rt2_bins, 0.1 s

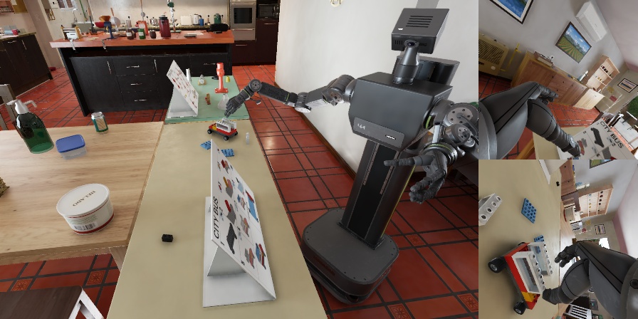R 342 -693 890, 31 -50 -81, 91 39 11, 50, tips 13 8 104, 20 71 105, 5 71 105, -9 34 56, -18 33 50. L 515 232 1096, 81 -55 -23, -56 -83 0, 81, tips 13 10 103, 18 -89 104, 3 -89 105, -11 -90 102, -24 -88 86. Base. Camera 1058 364 1425, -49 -67 -55, -80 60 -1

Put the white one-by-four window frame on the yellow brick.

0 122 142 130 124 128 137 24 128 127 128 128 129 128 128 128 128 128 128 128 128 128 128 128 128 128 128 128 128 0 128 128 128 128 128 128 128 128 128 128 128 128 128 128 128 128 128 128
